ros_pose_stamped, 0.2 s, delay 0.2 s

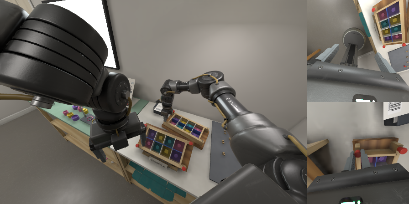R 601 -350 956, -1 0 -100, 62 -78 0, 18. L 316 -19 1239, 0 0 -100, 0 -100 0, 110. Base. Camera 130 -35 1546, 73 -32 -60, -40 -91 0
right_pose: {position: {x: 0.6007, y: -0.3496, z: 0.9556}, orientation: {x: 0.944, y: 0.329, z: -0.003, w: 0.001}}
right_gripper: {position: 0.0182}
left_pose: {position: {x: 0.3160, y: -0.0194, z: 1.2394}, orientation: {x: -1.000, y: 0.000, z: 0.000, w: 0.000}}
left_gripper: {position: 0.1100}
base: {forward: 0.0000, left: 0.0000, turn_left: 0.000}

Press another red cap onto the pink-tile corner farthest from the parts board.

right_pose: {position: {x: 0.6011, y: -0.3496, z: 0.9450}, orientation: {x: 0.944, y: 0.329, z: -0.002, w: 0.000}}
right_gripper: {position: 0.0002}
left_pose: {position: {x: 0.3160, y: -0.0195, z: 1.2396}, orientation: {x: -1.000, y: 0.000, z: 0.000, w: 0.000}}
